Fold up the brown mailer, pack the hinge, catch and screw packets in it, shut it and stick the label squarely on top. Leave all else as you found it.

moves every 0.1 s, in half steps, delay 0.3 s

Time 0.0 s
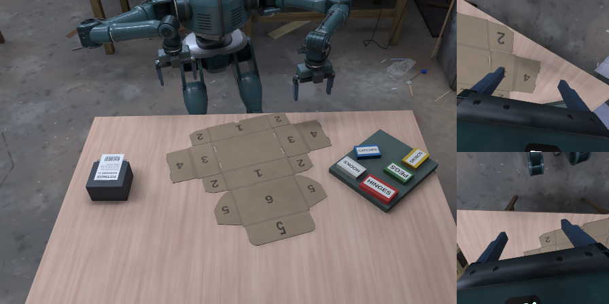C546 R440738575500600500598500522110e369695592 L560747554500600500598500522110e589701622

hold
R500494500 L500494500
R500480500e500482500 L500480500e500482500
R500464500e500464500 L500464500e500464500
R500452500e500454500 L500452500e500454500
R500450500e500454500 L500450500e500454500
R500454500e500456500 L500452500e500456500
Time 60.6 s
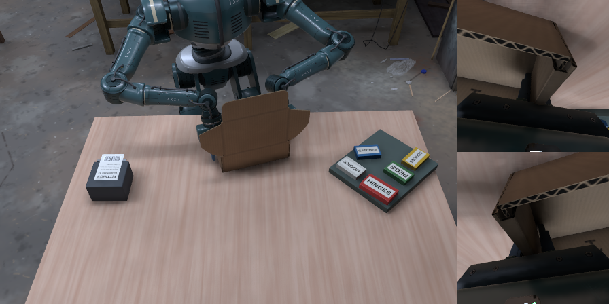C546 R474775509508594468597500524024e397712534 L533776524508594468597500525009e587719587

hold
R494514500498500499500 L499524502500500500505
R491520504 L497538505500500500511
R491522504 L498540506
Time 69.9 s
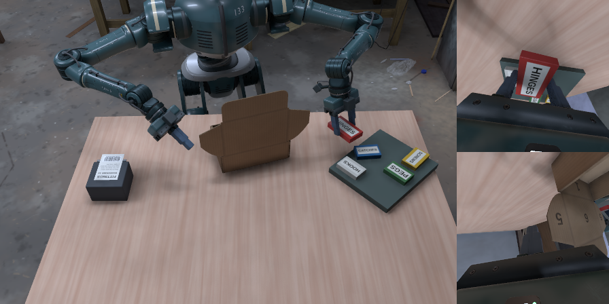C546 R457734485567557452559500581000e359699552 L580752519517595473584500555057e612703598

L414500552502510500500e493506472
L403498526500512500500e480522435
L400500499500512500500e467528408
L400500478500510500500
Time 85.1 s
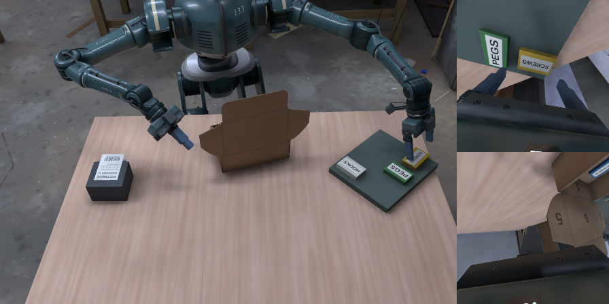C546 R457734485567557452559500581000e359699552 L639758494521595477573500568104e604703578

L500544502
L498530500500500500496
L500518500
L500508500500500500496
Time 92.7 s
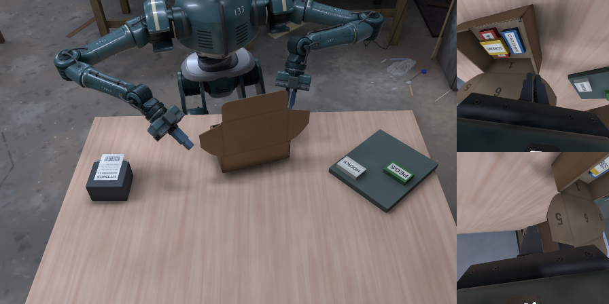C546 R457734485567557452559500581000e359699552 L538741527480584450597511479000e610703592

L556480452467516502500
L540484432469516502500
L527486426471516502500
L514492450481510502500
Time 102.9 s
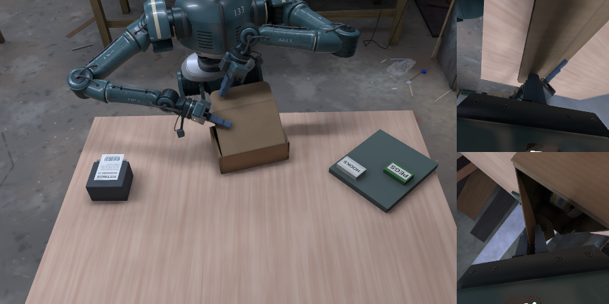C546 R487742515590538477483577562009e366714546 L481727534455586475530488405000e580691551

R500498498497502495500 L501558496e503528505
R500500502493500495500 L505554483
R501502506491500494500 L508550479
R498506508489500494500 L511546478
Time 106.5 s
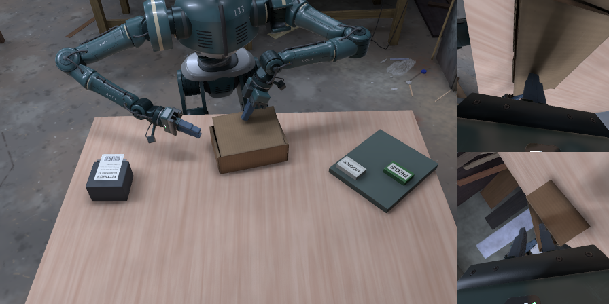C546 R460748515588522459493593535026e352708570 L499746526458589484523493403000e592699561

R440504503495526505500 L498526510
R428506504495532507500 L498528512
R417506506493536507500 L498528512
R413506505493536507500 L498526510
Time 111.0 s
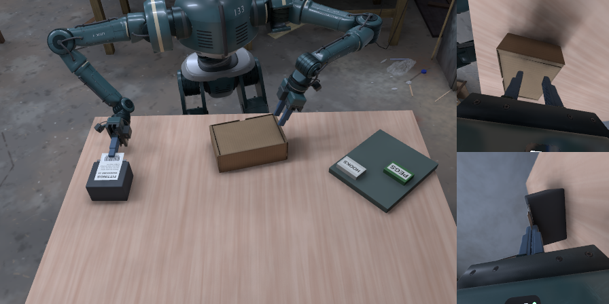C546 R387757501495513401500599513000e348691576 L528746523460591492520500402040e605697578

R501440535500490500500
R506432524498480500500
R516438511498470500500
R533454500500464500500
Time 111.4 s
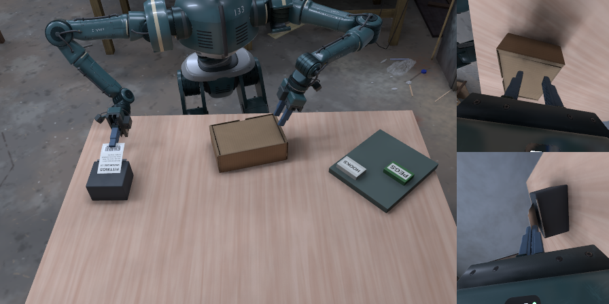C546 R387750508496514401500599514000e349682579 L528746523460591492520500402040e605697578

R555474499500462500500
R573490502500460500500
R583498504500460500500e493512503
R585502504500460502500
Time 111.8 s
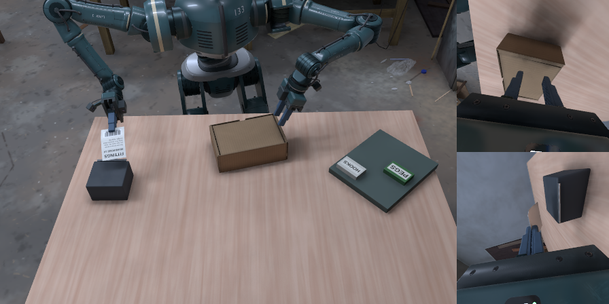C546 R391737511516514402498599514000e353664583 L528746523460591492520500402040e605697578

R587502505500462500500
R587504505500462500500
R587504505500460500500
R584504506500460502500
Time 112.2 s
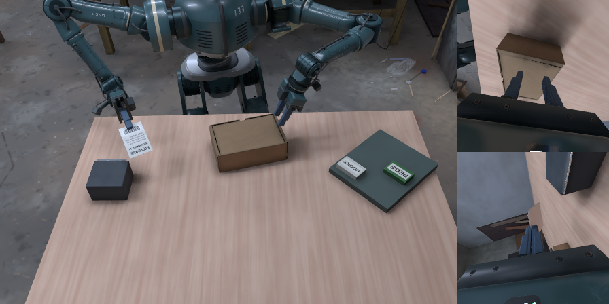C546 R408736512543514411493599513000e352665583 L528746523460591492520500402040e605697578

R582504506500462502500
R585502504500462500500
R587502505502460500500
R580502506502462500500
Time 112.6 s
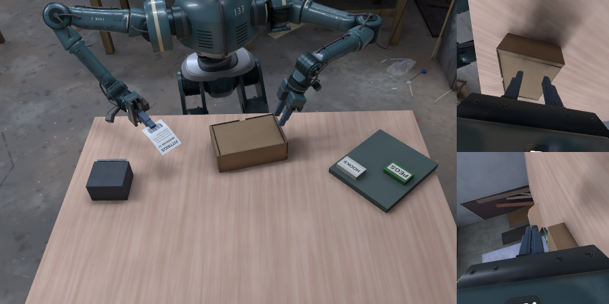C546 R427737513567515427489599510000e350672580 L528746523460591492520500402040e605697578

R566502505500470500500
R555502503500476500500
R550502504500476500500
R549502501500478500500
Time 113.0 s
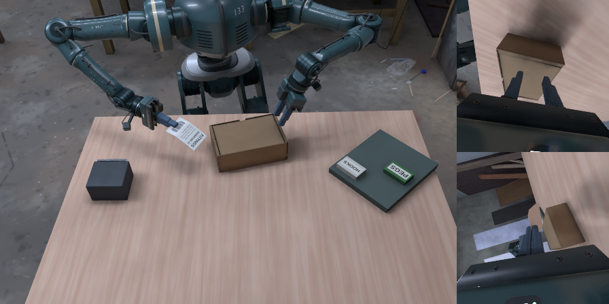C546 R445738514585516450486599508000e349686576 L528746523460591492520500402040e605697578

R549500501500478500500
R548500503500478502500
R558502505500474502500
R572504506502468500500
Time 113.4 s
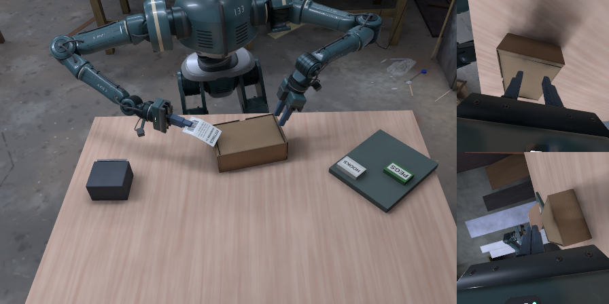C546 R457739515593516465485599505000e350701573 L528746523460591492520500402040e605697578

R584504506502462500500
R586504507500460502500
R586504509499460504500
R586504507500460502500
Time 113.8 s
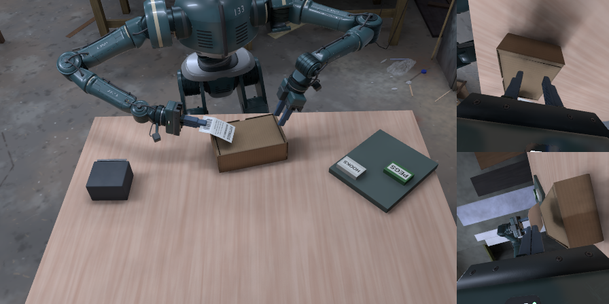C546 R469739515597516484484599502000e355711563 L528746523460591492520500402040e605697578

R570502506500468502500
R536502503
R506500501500498500500
hold
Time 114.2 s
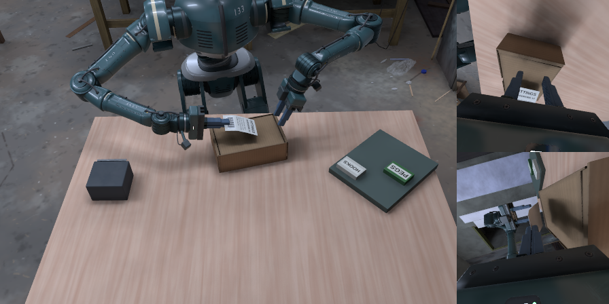C546 R488740516598517513483599497000e370718544 L528746523460591492520500402040e605697578

hold
hold
R499520504498502510500
R499540506496504520500 L494502501
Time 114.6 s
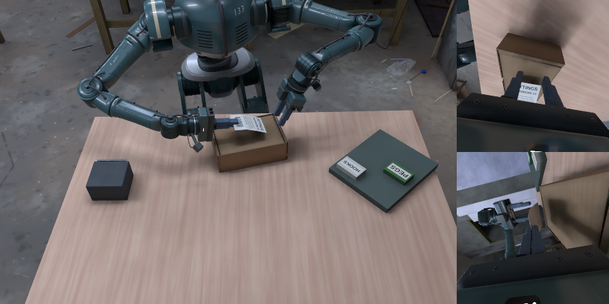C546 R492740517596517520483598496000e375719540 L528746523460591492520500402040e605697578

R497544504496504522500 L463510501
R496538501496502522500 L429518500
R494536501496500522500 L413526495
R496532499496500520500 L423530489
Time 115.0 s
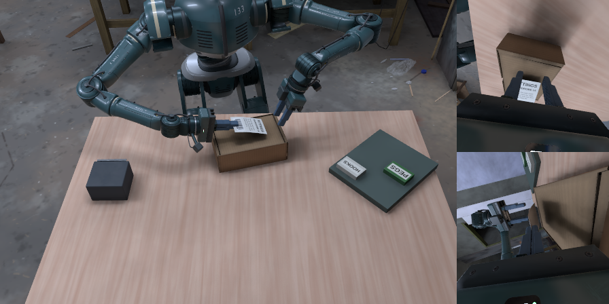C546 R492745517595524518476597495000e374717539 L528746523460591492520500402040e605697578

R498518500498500512500 L451530490
R500506500 L478530496
L494524499e498504498
R500500500 L498518498
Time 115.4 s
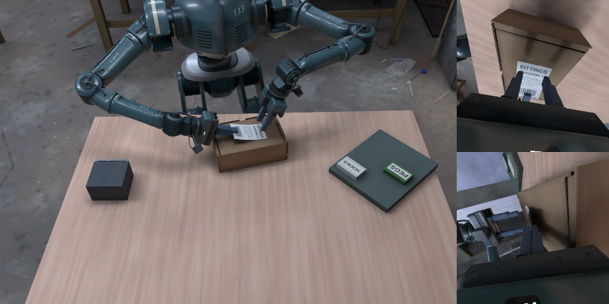C546 R491752517591539516462592493000e375713536 L512751522460591492520500402040e596700566

L500510500
hold
hold
R500500500500500500510
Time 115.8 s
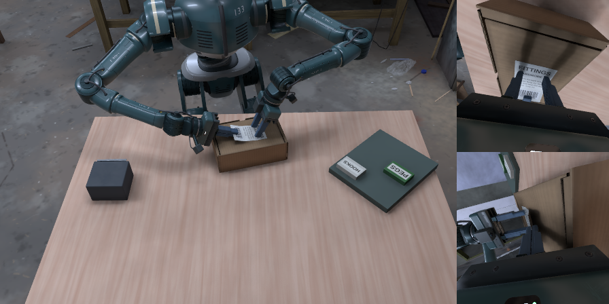C546 R491753518590541516460591492000e376712536 L509756521460591492520500402039e594702564

R500500500500500500509
hold
hold
R494498497
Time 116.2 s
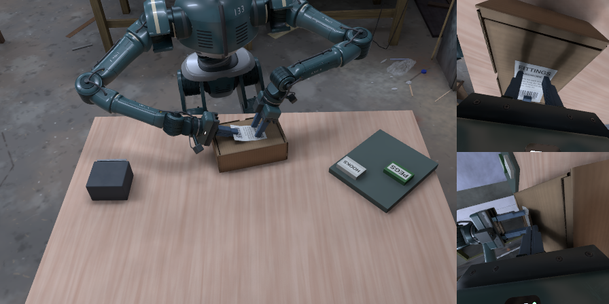C546 R491753518590541516460591492000e376712536 L509756521460591491520499402040e595702564

R483494495
R469488494
R461482492
R449478488500498500522 L502500500
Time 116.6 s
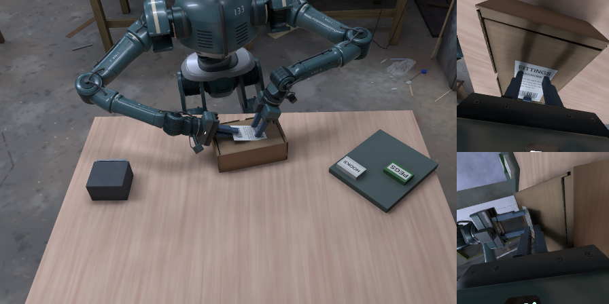C546 R491753518590541516460591492008e375712536 L509756521460591491520499402040e595702564

R436474485 L502486500
R424474483 L482478497
R422472485 L451482490
R420472482 L445500489
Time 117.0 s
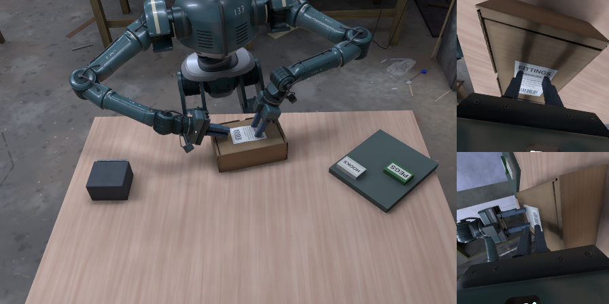C546 R482749516590541516460591492013e370710541 L509756521460591491520499402040e595702564

R420472480 L465516493
R422472483 L488522498
R424470483 L498518500
R440478486 L500502500
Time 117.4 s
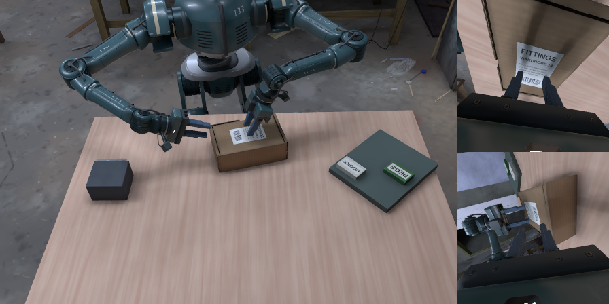C546 R466743512590541517460591492030e361705550 L501753519460591492520500402040e589701559

R471490492 L500486500
L482478497
L453482491
L445500489
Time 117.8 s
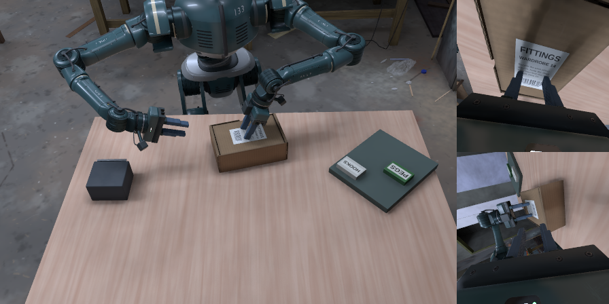C546 R450737509590541517460591492030e356701557 L499756519460591492520500402040e588703558

L465516493
L486522497e491506494
L496518499e494502497
L500512500
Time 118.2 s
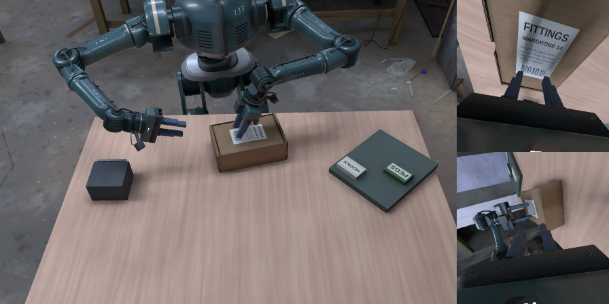C546 R449737509590541517460591492030e356701557 L492753517460591492520500402040e582702553

hold
hold
L500490500
L504468501
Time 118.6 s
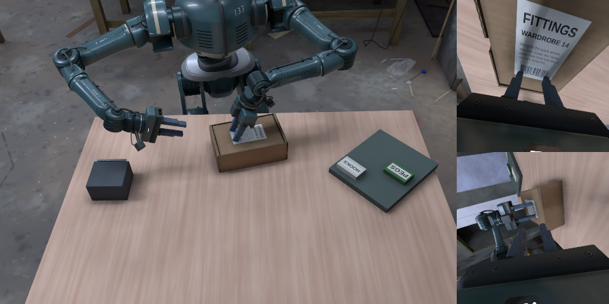C546 R449737509590541517460591492030e356701557 L490756517460591491520499402040e580703552

L526442505
L553432512
L576444517
L588464517
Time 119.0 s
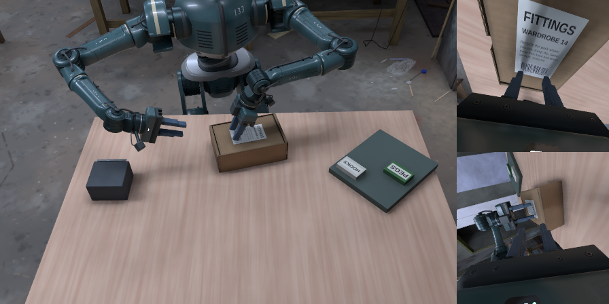C546 R449737509590541517460591492030e356701557 L490753517460591492520500402040e581702552

L592478518e563486565
L594484519e563488574
L596488521e556492576
L596490521
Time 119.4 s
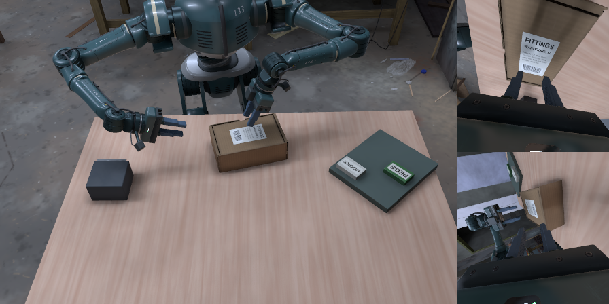C546 R449737509590540517460591492030e356701557 L505741520460591491520500402040e592697561

L594486519
L596486519
L596488519
L590488518
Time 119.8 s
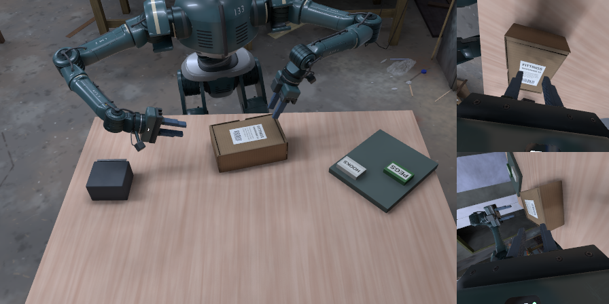C546 R449737509590541517460591492030e356701557 L526738525460591491520500402040e605695577

L555494511
L518498503
hold
hold
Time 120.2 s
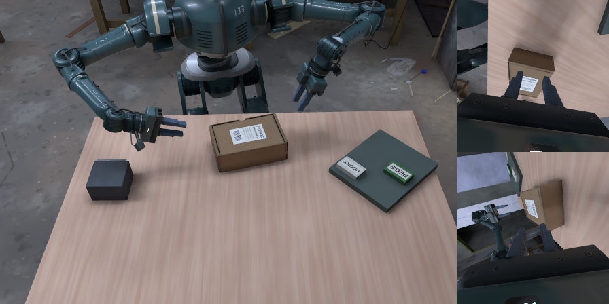C546 R449737509590541517460591492030e356701557 L546735529460591491520500402040e611694594

L500500500
hold
hold
hold
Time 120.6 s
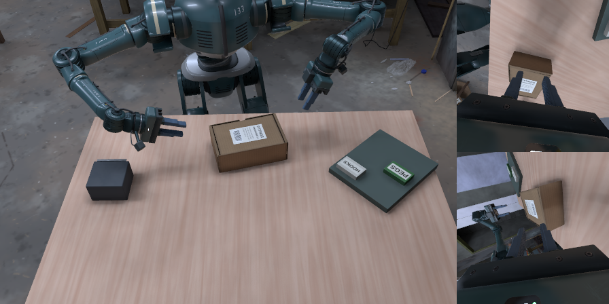C546 R449737509590541517460591492030e356701557 L548735529460591492520500402040e612694595

hold
hold
hold
hold
